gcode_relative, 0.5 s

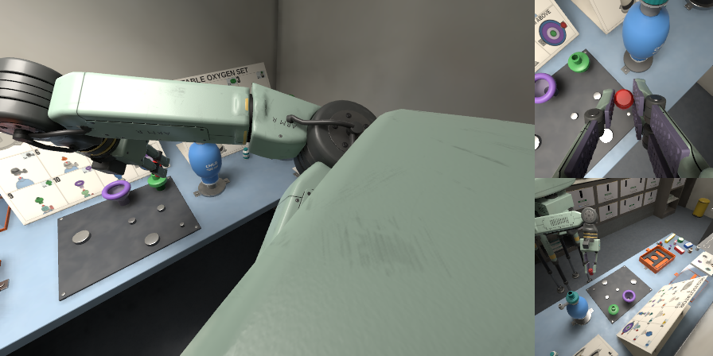R 626 -241 209, 26 -51 -82, -89 -46 -1, 21. Base. Camera 204 -68 516, 43 -61 -67, -82 -57 0

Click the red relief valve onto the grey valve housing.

G91 G1 X-19.5 Y-101.8 Z62.5 A-0.1 B-0.1 C-15.3 S12.1
